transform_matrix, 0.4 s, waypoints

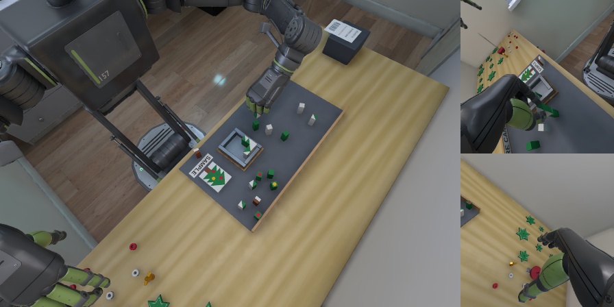R 479 -334 274, 0 0 -100, 100 0 0, 96, tips 15 -12 123, 21 106 124, 4 106 125, -13 107 122, -28 104 102. L 470 185 116, 1 0 -100, 19 98 0, 4, tips 15 -33 125, 15 -60 126, 6 -44 68, -10 -41 61, -21 -40 55. Base. Camera 673 -151 672, -28 28 -92, 77 64 -4
right matrix: 0.001 1.000 -0.002 0.479 1.000 -0.001 0.001 -0.334 0.001 -0.002 -1.000 0.274; gripper: 0.096; thumb: 0.015 -0.012 0.123; index: 0.021 0.106 0.124; middle: 0.004 0.106 0.125; ring: -0.013 0.107 0.122; little: -0.028 0.104 0.102
left matrix: -0.982 0.188 0.009 0.470 0.188 0.982 0.002 0.185 -0.009 0.004 -1.000 0.116; gripper: 0.004; thumb: 0.015 -0.033 0.125; index: 0.015 -0.060 0.126; middle: 0.006 -0.044 0.068; ring: -0.010 -0.041 0.061; little: -0.021 -0.040 0.055
base: 0.000 0.000 0.000

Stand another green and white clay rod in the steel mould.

right matrix: 0.001 1.000 -0.002 0.479 1.000 -0.001 0.001 -0.335 0.001 -0.002 -1.000 0.274
left matrix: -0.999 0.035 0.013 0.466 0.035 0.999 -0.004 0.107 -0.014 -0.004 -1.000 0.111; gripper: 0.000; thumb: 0.015 -0.039 0.123; index: 0.016 -0.055 0.124
